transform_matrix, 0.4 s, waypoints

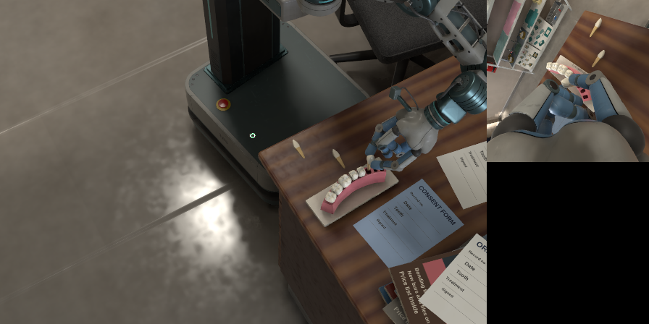R 589 -202 120, -28 -68 -67, 27 61 -74, 0, tips 0 22 128, 15 0 159, 0 -18 95, -16 0 159. Base. Camera 1132 -944 1737, -39 27 -88, 62 78 -3
matrix: -0.919 0.272 -0.285 0.589 0.394 0.615 -0.684 -0.202 -0.011 -0.740 -0.672 0.120; gripper: 0.000; thumb: 0.000 0.022 0.128; index: 0.015 0.000 0.159; middle: 0.000 -0.018 0.095; ring: -0.016 0.000 0.159
base: 0.000 0.000 0.000

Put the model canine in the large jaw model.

matrix: -0.919 0.271 -0.286 0.590 0.393 0.608 -0.689 -0.201 -0.013 -0.746 -0.666 0.112; thumb: 0.000 0.029 0.121; index: 0.002 0.000 0.152; middle: 0.000 -0.023 0.096; ring: -0.004 0.000 0.153
